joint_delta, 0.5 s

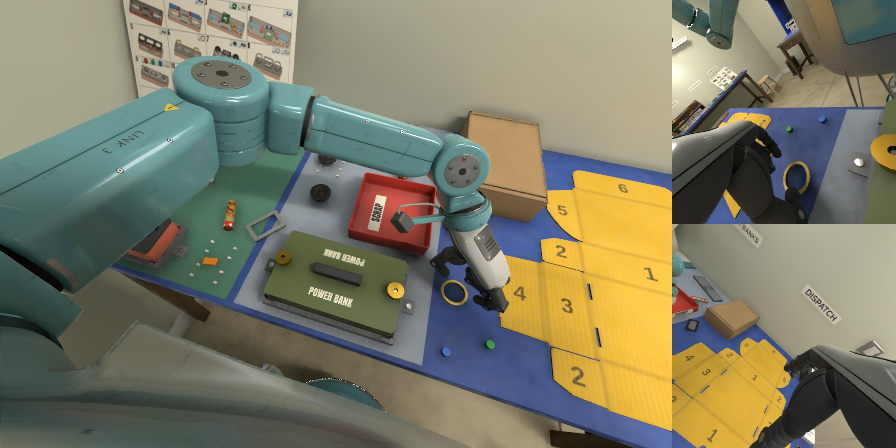R joints -8 74 76 126 94 -111 22, 314 -453 313, 0 0 -100, 100 0 0, 96, tips 15 -12 123, 21 106 124, 4 106 125. L joints 91 2 -100 82 113 -52 -50, 377 -122 22, -4 1 -100, 49 87 -1, 30, tips 16 -16 107, 16 -78 108, 6 -44 74. Torso joints 252. Base. Head 18 57. Camera 157 22 471, 52 17 -84, 31 -95 0

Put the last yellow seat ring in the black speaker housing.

L473495492480486508483499t500500500i500500500m500500500 B500500500
